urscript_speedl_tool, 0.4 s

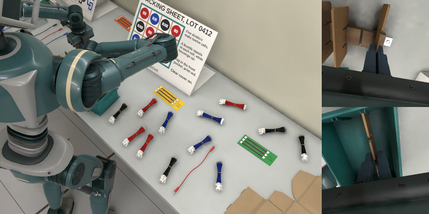R -276 1069 961, -5 100 4, 56 0 83, 11. L -356 1066 1172, 0 100 0, 71 0 70, 2. Base. Camera 1132, 0 78 62, 100 0 0

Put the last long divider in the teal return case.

speedl(in_tool([0.003, 0.000, -0.043, 0.00, 0.00, 0.01]), a=5) # right
rq_move(227) # right
speedl(in_tool([0.000, 0.000, 0.000, 0.00, 0.00, 0.00]), a=5) # left
rq_move(255) # left
set_base([0.000, 0.000, 0.000])
